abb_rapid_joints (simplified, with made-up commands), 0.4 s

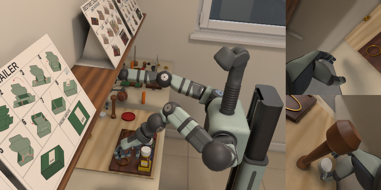R joints 107 14 42 30 23 -63 -88, 683 -185 47, -1 0 -100, 49 87 -1, 61, tips 12 2 104, 20 76 105, 5 76 105, -8 34 55. L joints 161 54 52 117 79 -10 -26, 452 300 181, 0 1 -100, -99 -16 0, 54, tips 13 -6 104, 20 -73 105, 5 -72 106, -8 -34 55. Torso joints 533. Base. Camera 320 1165 977, 9 -86 -51, -99 -14 6
T_ROB_R: MoveAbsJ [107.0,14.3,41.5,30.0,23.1,-63.0,-88.4], v10, fine, tool0;
T_ROB_R: g_MoveTo 60.7;
T_ROB_R: Set_thumb [12.2,2.4,104.3];
T_ROB_R: Set_index [20.4,75.5,105.3];
T_ROB_R: Set_middle [5.4,76.0,105.2];
T_ROB_R: Set_ring [-8.4,33.8,55.4];
T_ROB_L: MoveAbsJ [161.3,54.1,52.4,116.6,78.5,-10.4,-26.1], v10, fine, tool0;
T_ROB_L: g_MoveTo 53.9;
T_ROB_L: Set_thumb [12.9,-5.9,104.5];
T_ROB_L: Set_index [20.1,-72.6,105.3];
T_ROB_L: Set_middle [5.3,-72.2,105.5];
T_ROB_L: Set_ring [-8.4,-33.7,55.3];
Set_torso [533.3];
Set_base [0.0,0.0,0.0];

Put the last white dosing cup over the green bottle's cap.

T_ROB_R: MoveAbsJ [105.3,15.1,42.3,31.6,22.2,-60.5,-88.8], v60, fine, tool0;
T_ROB_R: g_MoveTo 43.9;
T_ROB_R: Set_thumb [12.3,11.5,104.3];
T_ROB_R: Set_index [20.3,66.8,105.3];
T_ROB_R: Set_middle [5.4,67.3,105.2];
T_ROB_R: Set_ring [-8.4,34.0,54.8];
T_ROB_L: g_MoveTo 54.3;
T_ROB_L: Set_thumb [13.0,-6.0,104.5];
T_ROB_L: Set_index [20.1,-72.8,105.3];
T_ROB_L: Set_middle [5.2,-71.6,105.5];
T_ROB_L: Set_ring [-8.4,-33.9,54.8];
Set_base [0.1,-0.1,0.0];
